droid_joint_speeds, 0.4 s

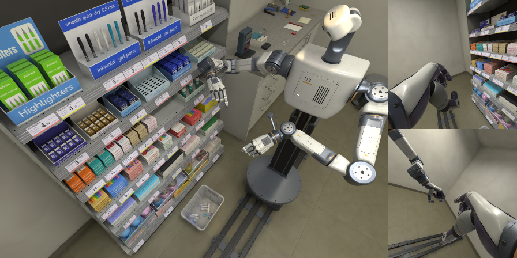R joints -24 56 47 120 121 -75 -44, 374 -344 1187, 23 46 -86, 49 71 51, 72, tips 15 -12 123, 16 105 124, 6 44 74, -10 40 67, -22 39 60. L joints 61 18 -92 117 -6 -70 108, 475 -138 1065, 32 -55 -77, -89 9 -44, 18, tips 17 -24 106, 17 -70 108, 6 -44 75, -10 -40 66, -21 -39 60. Torso joints 816. Base. Camera 1113 94 1965, -49 -43 -75, -63 77 -3

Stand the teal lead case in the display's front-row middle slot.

[-0.30, -0.11, 0.03, 0.09, -0.37, -0.62, -0.91, 0.25, 0.000, 0.000, 0.000, 0.000, 0.000, 0.000, 0.000, 0.000, 0.000, 0.000, 0.000, 0.000, 0.000, 0.000, 0.000, -0.18, -0.01, -0.45, -0.17, -0.28, 0.12, -0.21, 0.81, 0.000, 0.000, 0.000, 0.000, 0.000, 0.000, 0.000, 0.000, 0.000, 0.000, 0.000, 0.000, 0.000, 0.000, 0.000, 0.001, 0.000, 0.000, 0.000]
